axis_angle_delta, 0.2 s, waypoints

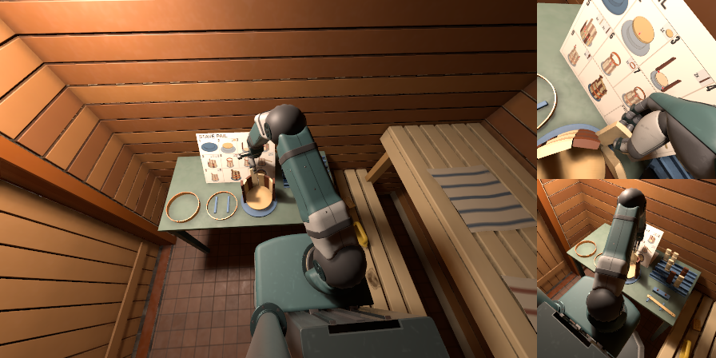R 575 209 939, -42 -8 -91, 88 22 -42, 17, tips 15 31 124, 24 63 125, 7 63 125. Base. Head -4 58. Camera 9 169 1744, 53 -4 -85, -7 -100 0

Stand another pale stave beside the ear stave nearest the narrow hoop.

position: -2.0 0.1 0.5; rotation: -0.17 0.99 0.00 0.6; gripper: 1.7; thumb: 0.0 -0.1 0.0; middle: 0.0 0.0 0.0
head: -0.3 0.0
